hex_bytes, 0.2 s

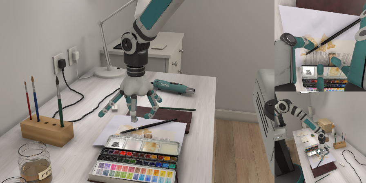R -1 446 864, 2 100 2, 46 1 -89, 55, tips 0 -36 137, 113 -37 129, 21 29 137, -21 28 137, -113 -37 129. Camera 519, 0 38 92, 100 0 0

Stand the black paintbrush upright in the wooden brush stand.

8077DA8477E97C082FA69800800800800800800800800800800800800800800800
